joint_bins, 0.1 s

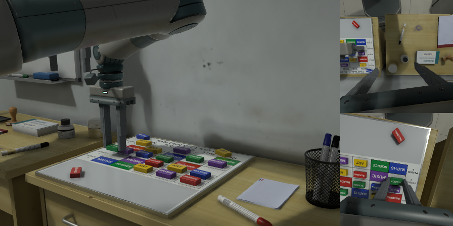R joints 101 28 -112 97 98 -72 74, 621 -131 794, 0 0 -100, 13 99 0, 43. L joints 106 17 -94 65 103 -97 49, 723 107 993, 0 0 -100, 0 100 0, 128. Torso joints 577. Base. Camera -201 -762 1107, 86 47 -22, 48 -88 -3

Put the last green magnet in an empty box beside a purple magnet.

126 128 127 128 126 129 128 81 128 128 128 128 128 128 128 255 128 128 128 128
